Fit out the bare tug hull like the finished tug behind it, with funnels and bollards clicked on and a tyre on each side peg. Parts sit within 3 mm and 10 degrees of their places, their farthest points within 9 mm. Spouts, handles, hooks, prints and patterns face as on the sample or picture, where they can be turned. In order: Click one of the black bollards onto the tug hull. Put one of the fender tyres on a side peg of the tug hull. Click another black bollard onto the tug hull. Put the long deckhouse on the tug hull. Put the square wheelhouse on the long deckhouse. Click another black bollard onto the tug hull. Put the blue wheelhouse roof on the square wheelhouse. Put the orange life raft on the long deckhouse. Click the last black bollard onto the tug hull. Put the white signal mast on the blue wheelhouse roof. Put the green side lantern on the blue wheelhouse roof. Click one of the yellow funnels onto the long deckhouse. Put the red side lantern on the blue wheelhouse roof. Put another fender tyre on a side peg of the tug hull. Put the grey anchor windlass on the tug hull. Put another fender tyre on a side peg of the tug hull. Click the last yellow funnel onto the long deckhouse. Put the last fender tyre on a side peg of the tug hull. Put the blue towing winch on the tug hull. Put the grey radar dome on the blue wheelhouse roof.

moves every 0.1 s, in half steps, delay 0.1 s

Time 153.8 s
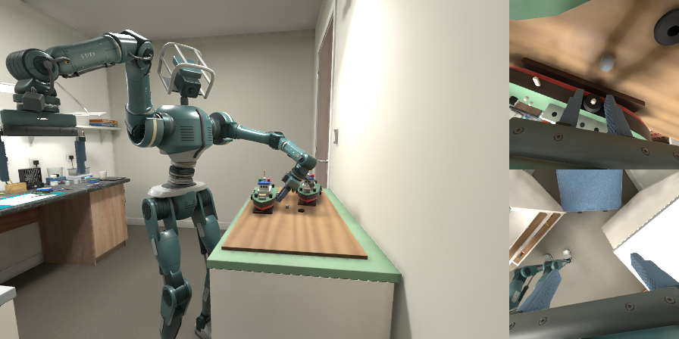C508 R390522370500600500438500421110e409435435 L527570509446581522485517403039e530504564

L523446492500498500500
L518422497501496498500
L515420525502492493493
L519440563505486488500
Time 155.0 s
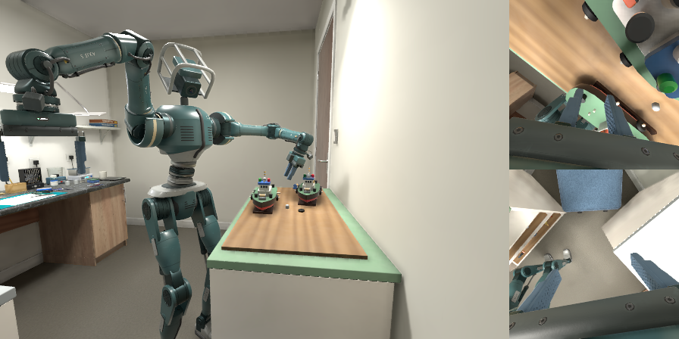C508 R390522370500600500438500421110e409435435 L543552550463592514528526408035e527491605

L547502591505468480500
L550502588505468480500
L556504587503468481500
L562504585501468481500
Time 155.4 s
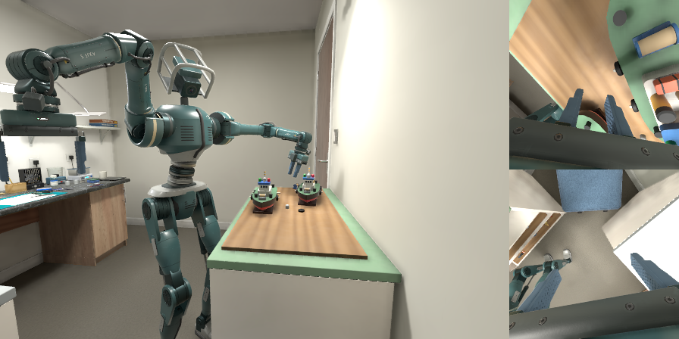C508 R390522370500600500438500421110e409435435 L553552569474596510553523418035e520489619

L567504582502468483500
L570502579502468483500
L577504579499466482500
L583504579499468482500
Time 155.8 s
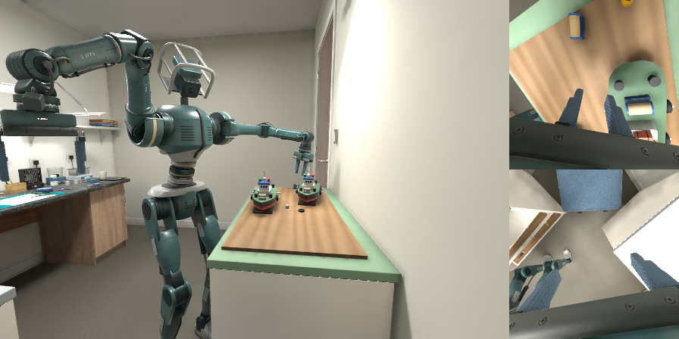C508 R390522370500600500438500421110e409435435 L569553589485599505575514436035e514489626

L585510577500470484500
L583518573498472484500
L576532569496474486500
L568548561497476488500e524510465
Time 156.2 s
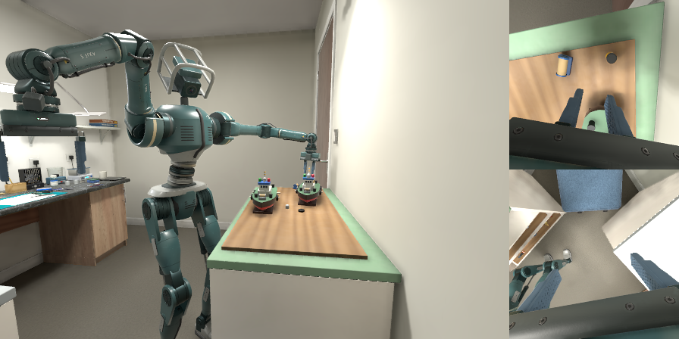C508 R390522370500600500438500421110e409435435 L586557605495600500588504453035e517490623

L551556544499484490500
L529554523500492494500
L510542506
L502522501499500498500
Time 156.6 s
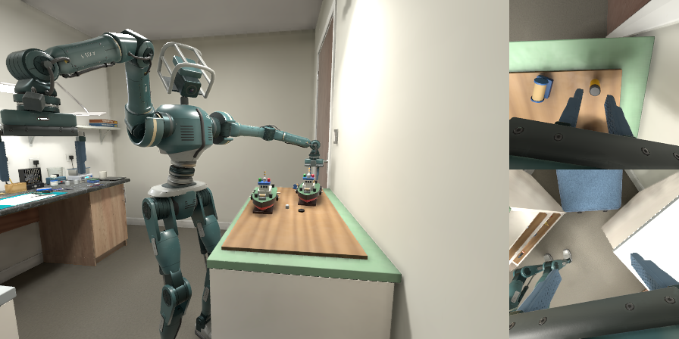C508 R390522370500600500438500421110e409434435 L593567611499600500592501461035e521493617

L502506499499500498500
hold
hold
L499512498
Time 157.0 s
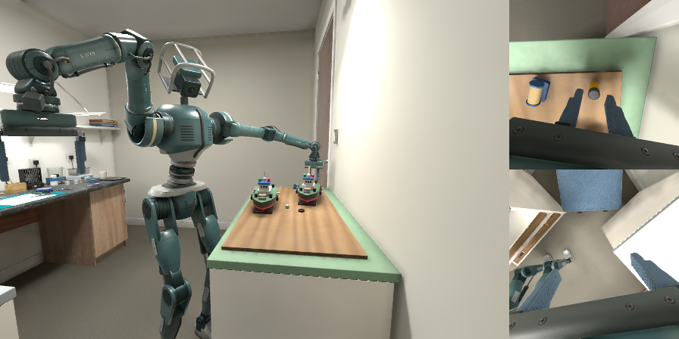C508 R390522370500600500438500421110e409434435 L593568611500600499592500461035e521494616

L499524498
L499532498
L499532498
L500524500
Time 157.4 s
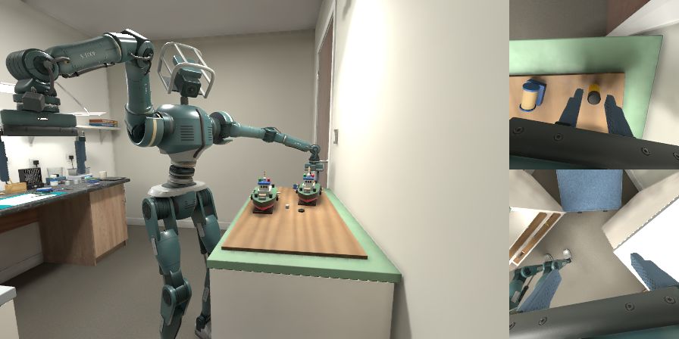C508 R390522370500600500438500421110e409434435 L593574611500600499592500461035e522496615

L500516500
L500508500
hold
hold
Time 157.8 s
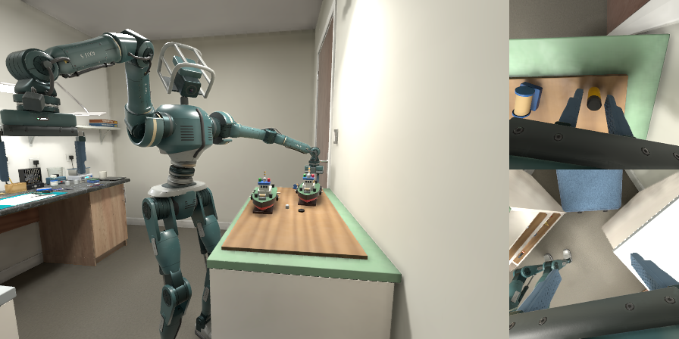C508 R390522370500600500438500421110e409434435 L593577611500600499592500461035e522497614

L500500500500500500465
hold
hold
hold
hold
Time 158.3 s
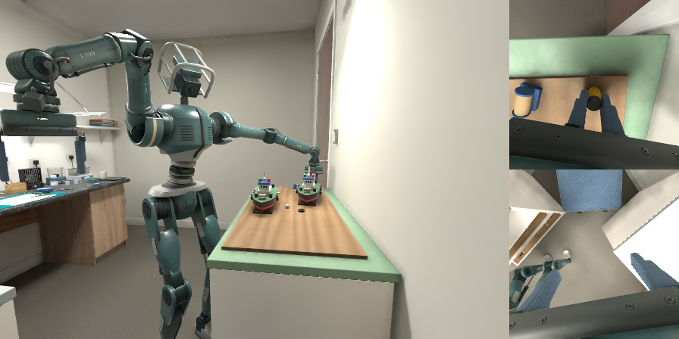C508 R390522370500600500438500421110e409434435 L593577611500600499592500461020e522497614

hold
hold
hold
hold
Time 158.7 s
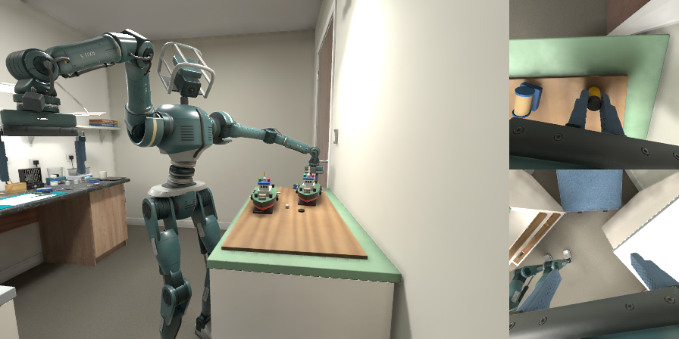C508 R390522370500600500438500421110e409434435 L593577611500600499592500461019e522497614

hold
L500498500
L499480498
L494458493
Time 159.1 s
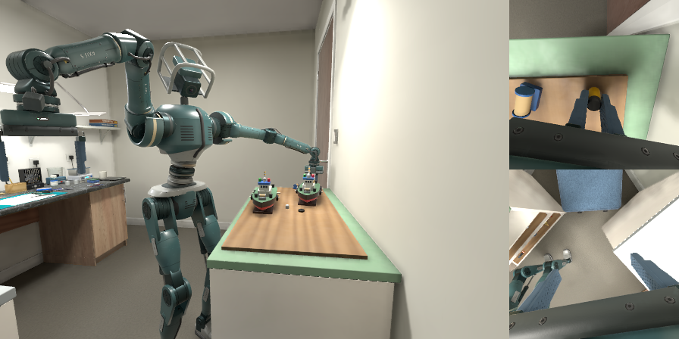C508 R390522370500600500438500421110e409434435 L593576611500600499592500461019e522497614

L482438480
L467430463500504500500
L454432444498508501500
L443442432499510502500
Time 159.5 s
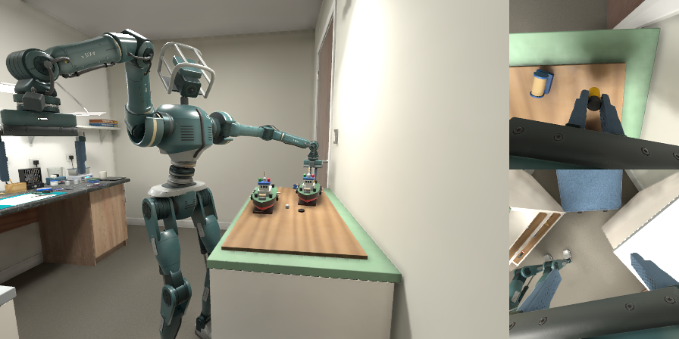C508 R390522370500600500438500421110e409434435 L589563605501600500591499459019e516491624

L436454424499510502500
L433464420500512500500
L430470417500514500500
L430474417499514502500
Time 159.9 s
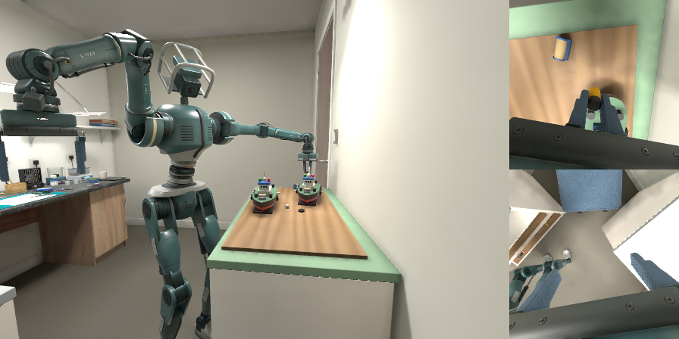C508 R390522370500600500438500421110e409434435 L575554590501600500588499452019e511489629

L430478417499514502500
L430482417501516502500
L430484415501516502500
L428486416499516502500
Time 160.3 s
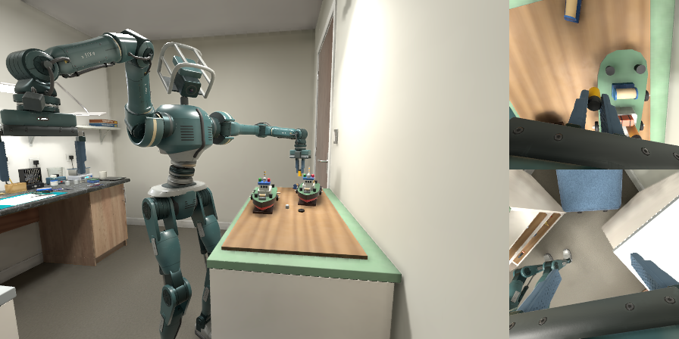C508 R390522370500600500438500421110e409434435 L561549572501600500582500442019e512488629

L428488416498516501500e519494478
Re499496498 L429488418498516501500e525492471
L430486417501516502500
L430486417501516502500
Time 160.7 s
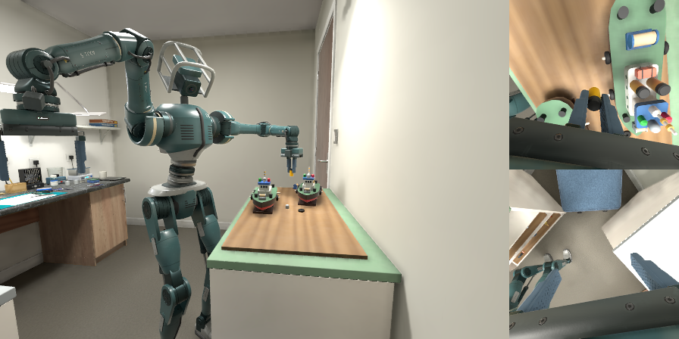C508 R390522370500600500438500421110e409434435 L546546555500600500575499433019e517488623

L430486415500514500500
Re500502500 L430488417498514501500e536494441
L431492419498512501500e536494433
L431496419500512500500e535494422
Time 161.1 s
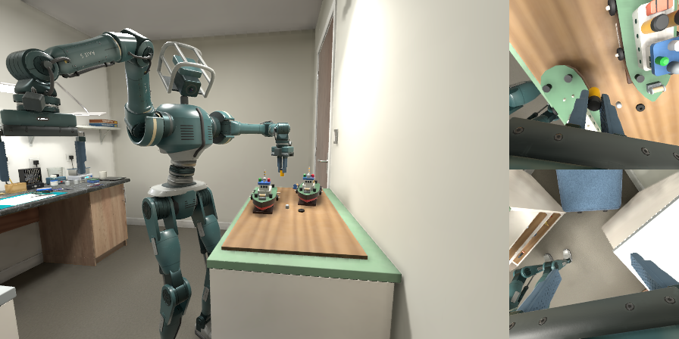C508 R390522370500600500438500421110e409434435 L531543537500600500567500426019e525487610

L434508422500512500500
L440518429500510500500
L459532453
L477540475499502502500
